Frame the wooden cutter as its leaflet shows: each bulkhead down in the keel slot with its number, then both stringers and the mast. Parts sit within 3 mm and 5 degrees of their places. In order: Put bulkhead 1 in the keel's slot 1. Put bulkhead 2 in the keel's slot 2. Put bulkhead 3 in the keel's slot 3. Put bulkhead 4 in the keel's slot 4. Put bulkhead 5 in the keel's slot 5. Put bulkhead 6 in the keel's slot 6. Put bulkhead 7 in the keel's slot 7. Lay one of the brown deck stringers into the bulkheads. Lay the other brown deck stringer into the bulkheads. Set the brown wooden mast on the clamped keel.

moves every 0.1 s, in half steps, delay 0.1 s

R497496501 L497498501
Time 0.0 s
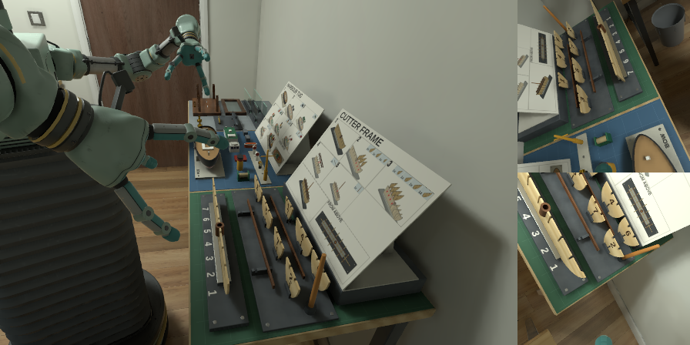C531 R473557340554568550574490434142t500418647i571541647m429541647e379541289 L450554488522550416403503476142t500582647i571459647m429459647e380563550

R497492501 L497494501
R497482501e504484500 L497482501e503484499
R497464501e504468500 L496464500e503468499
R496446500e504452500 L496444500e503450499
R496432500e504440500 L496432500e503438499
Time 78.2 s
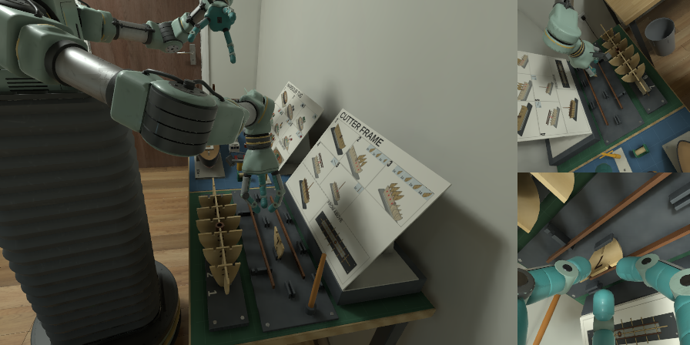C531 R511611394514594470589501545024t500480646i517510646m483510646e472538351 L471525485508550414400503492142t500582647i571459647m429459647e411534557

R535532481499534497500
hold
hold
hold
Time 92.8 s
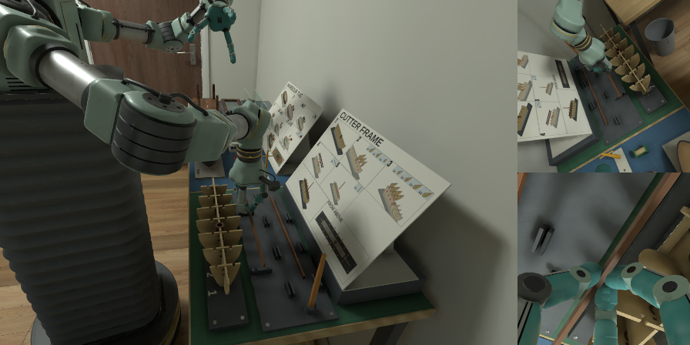C531 R497614400502600501402502479001t500490647i506505645m495505645e465539339 L471525485508550414400503492142t500582647i571459647m429459647e411534557

R427502486
R453510491
hold
hold
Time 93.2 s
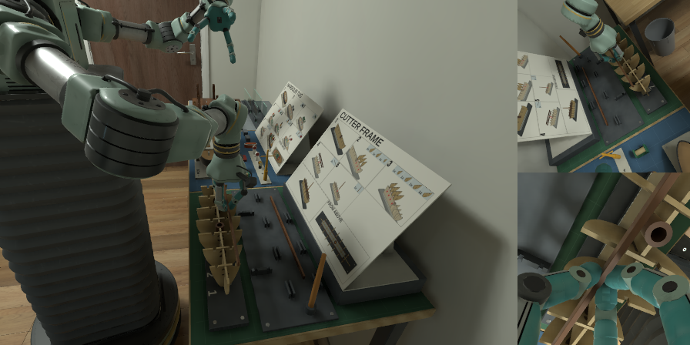C531 R485613398500600500402500479001t500490647i506505645m495505645e461538333 L471525485508550414400503492142t500582647i571459647m429459647e411534557

hold
hold
R496498500501500494500
R495498502501500487500
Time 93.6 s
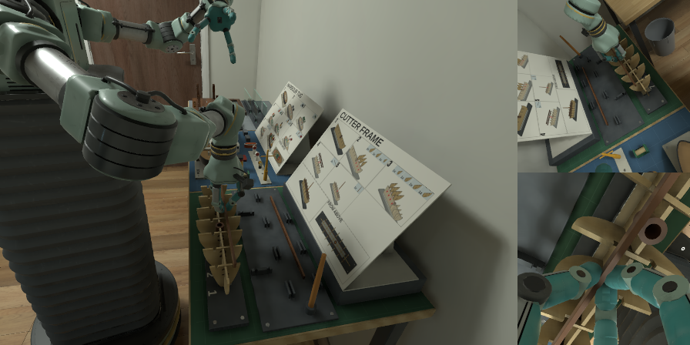C531 R484614398500600500402500479001t500490647i506505645m495505645e461538333 L471525485508550414400503492142t500582647i571459647m429459647e411534557

R495500502503500484500
R495500502502500486500
R497502501
R497502501
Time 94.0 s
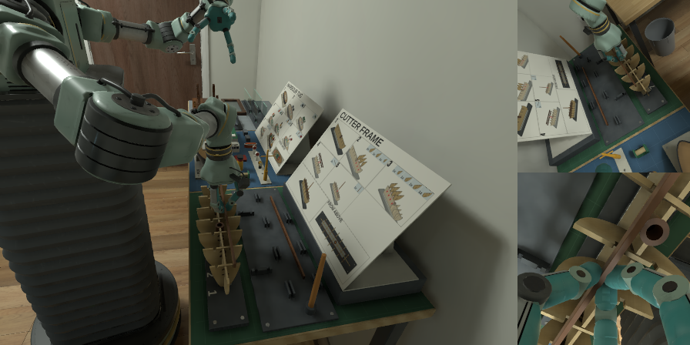C531 R483614398507600501402507479001t500490647i506505645m495505645e460538331 L471525485508550414400503492142t500582647i571459647m429459647e411534557

R497504501
R497506501
R497508501
R497508501
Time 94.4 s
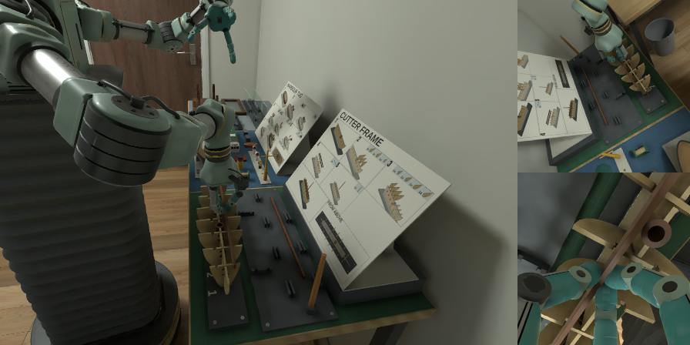C531 R484615398508600501403508479001t500490647i506505645m495505645e459539331 L471525485508550414400503492142t500582647i571459647m429459647e411534557

R497506501
hold
hold
hold
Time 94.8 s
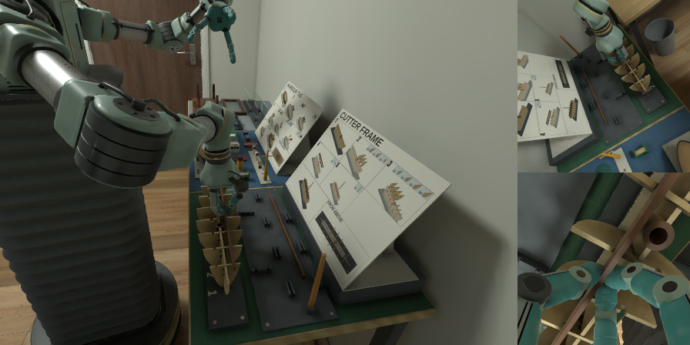C531 R484616398508600501403508479001t500490647i506505645m495505645e459540332 L471525485508550414400503492142t500582647i571459647m429459647e411534557

R497500501
R497504501
hold
R497504501i485490489
Rt500511494i490493493m510492492
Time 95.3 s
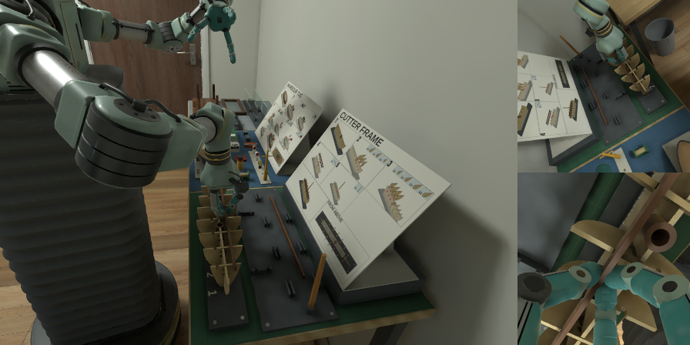C531 R484617398508600501403509479001t500490647i506505645m495505645e459540332 L471525485508550414400503492142t500582647i571459647m429459647e411534557

R498502499t500502498i499498499m500498498
Rt500496500i506502502m493502501
Rt500496500i507503502m492503502
Rt500496500i508503502m491503502
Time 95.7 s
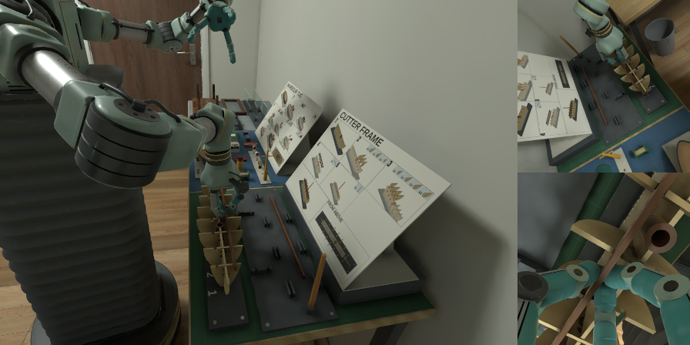C531 R484617398508600501403508479004t500487647i507505645m493505645e459540332 L471525485508550414400503492142t500582647i571459647m429459647e411534557

Rt500498500i509503503m491503503
R496502500i510504503m490504503
R496502500t500501500i511504504m489504504
Ri511504504m489504504
